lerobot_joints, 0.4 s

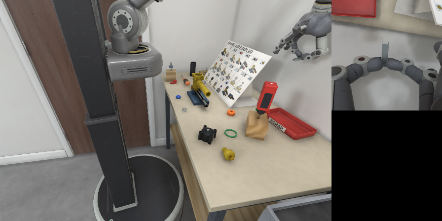R joints 25 44 12 73 -13 65 -129, 750 -153 1098, 20 17 -96, -5 99 16, 4, tips 0 -18 158, 30 96 176, 0 9 160, -30 98 175. Torso joints 861. Base. Camera 2 -681 1295, 23 81 -54, 96 -28 -1
{"j1.pos": 24.9, "j2.pos": 43.6, "j3.pos": 12.3, "j4.pos": 73.0, "j5.pos": -12.6, "j6.pos": 65.0, "j7.pos": -128.8, "grip.pos": 2, "thumb_x.pos": 0.0, "thumb_y.pos": -18.2, "thumb_z.pos": 158.1, "index_x.pos": 30.3, "index_y.pos": 95.5, "index_z.pos": 175.8, "middle_x.pos": 0.0, "middle_y.pos": 8.8, "middle_z.pos": 160.3, "ring_x.pos": -30.3, "ring_y.pos": 98.4, "ring_z.pos": 175.1, "t1.pos": 861.1, "forward.pos": 0.0, "left.pos": 0.0, "turn_left.pos": 0.0}

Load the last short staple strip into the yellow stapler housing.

{"j1.pos": 24.8, "j2.pos": 38.3, "j3.pos": 10.2, "j4.pos": 78.3, "j5.pos": -11.6, "j6.pos": 64.9, "j7.pos": -121.9, "grip.pos": 0, "thumb_x.pos": 0.0, "thumb_y.pos": -12.2, "thumb_z.pos": 154.8, "index_x.pos": 30.3, "index_y.pos": 95.2, "index_z.pos": 176.0, "middle_x.pos": 0.0, "middle_y.pos": 0.1, "middle_z.pos": 155.6, "ring_x.pos": -30.3, "ring_y.pos": 98.0, "ring_z.pos": 175.3, "t1.pos": 861.1, "forward.pos": 0.0, "left.pos": 0.0, "turn_left.pos": 0.0}
